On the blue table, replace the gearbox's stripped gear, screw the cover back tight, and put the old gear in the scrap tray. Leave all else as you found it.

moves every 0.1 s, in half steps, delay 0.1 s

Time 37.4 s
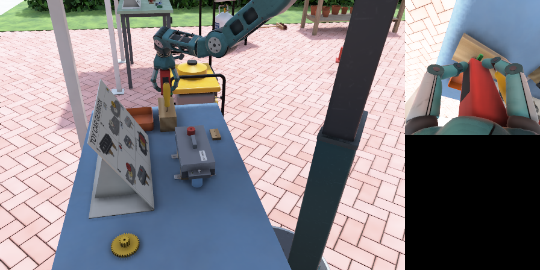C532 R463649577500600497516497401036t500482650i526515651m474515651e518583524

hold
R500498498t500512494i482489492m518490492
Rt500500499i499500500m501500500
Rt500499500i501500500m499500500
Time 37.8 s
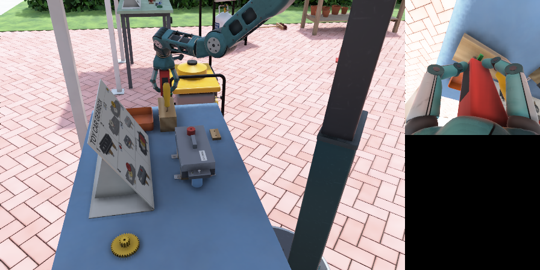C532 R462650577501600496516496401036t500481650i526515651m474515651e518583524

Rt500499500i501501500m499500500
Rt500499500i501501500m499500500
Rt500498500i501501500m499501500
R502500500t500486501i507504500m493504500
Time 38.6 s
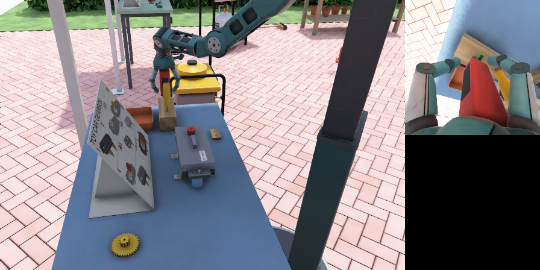C532 R463649577500600496516496401064t500463652i537521652m464521652e518583524

hold
hold
hold
R500478500t500503500i498499500m502499500
R500454500i497498500m503498500
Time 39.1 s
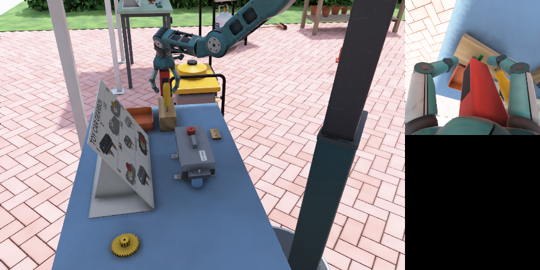C532 R463649577501600496516496401063t500461653i535520652m466520652e518583524

R500432500t500511498i487492497m513492497
R500418500t500501500i498499500m502499500
R500410500
R500410494i504502502
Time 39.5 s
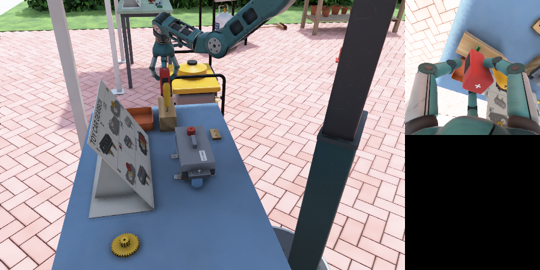C532 R463633577500600497516497401050t500467652i529517651m471516652e519583523

R510426469i502501501m498501501
R520448439500500498500
R527476415500498498500
R530500402500496500500
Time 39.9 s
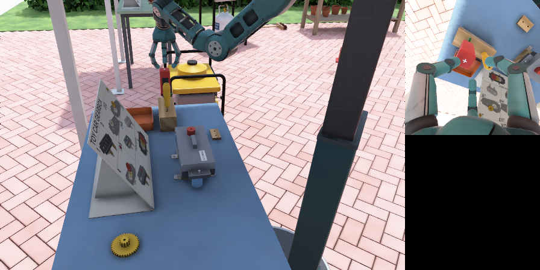C532 R465619568500600497516497401056t500464652i532518653m469518653e519585521

R532512398500494498500
R534514398500492498500
R532518400500490500500
R532522402498490500500
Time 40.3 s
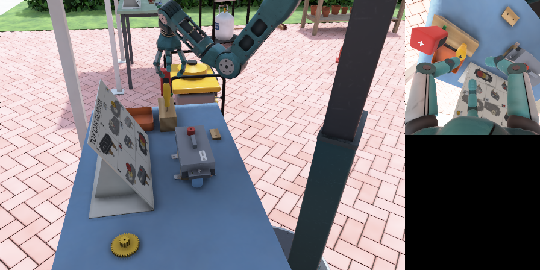C532 R472620546500600498521499402056t500464652i532518653m469518653e527595508

R532524400498488498500
R532526400500488498500
R532530402500486500500
R532532404500484500500
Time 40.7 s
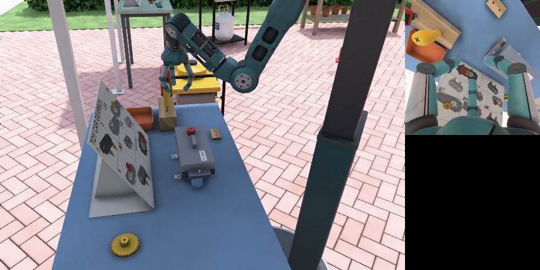C532 R479626524500600499530499405056t500464652i532518653m469518653e537602496

R529534406500482500500
R529536406500482500500
R529538406498480500500
R529540408498478500500
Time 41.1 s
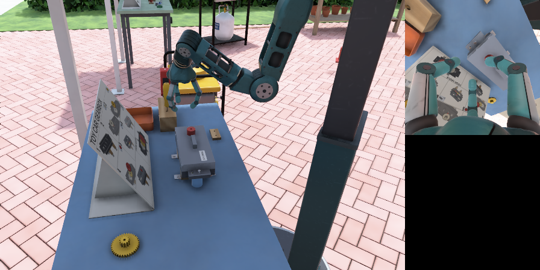C532 R486633503500600500543500410056t500464652i532518653m469518653e550606489

R529540408500476500500
R527540411500474500500
R524534425498478500500
R517526443498484500500
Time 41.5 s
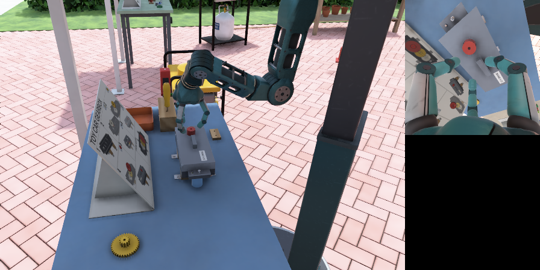C532 R492642483500600501559501419056t500464652i532518653m469518653e561608486

R510516469498490498500
R503506488
hold
hold
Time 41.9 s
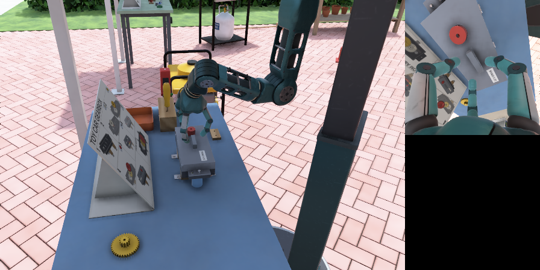C532 R494645477500600500564500423056t500464652i532518653m469518653e563608486

hold
hold
hold
R500526500t500505500i495497500m505497500
R500546502
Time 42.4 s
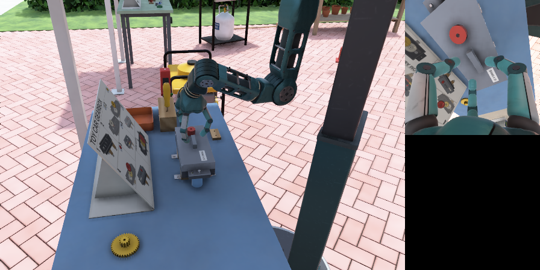C532 R494645477500600500564500423056t500464652i532518653m469518653e563608486

R500534502t500505500i495497500m505497500
R500512500t500505500i495497500m505497500
Rt500505500i495497500m505497500
Rt500505500i495497500m505497500
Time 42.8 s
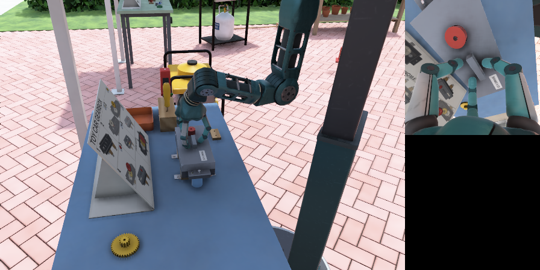C532 R494651477500600500564499423042t500471652i525515653m475514653e565608487

Rt500505500i495497500m505497500
Rt500505500i495497500m505497500
Rt500505500i495497500m505497500
Rt500505500i495497500m505497500
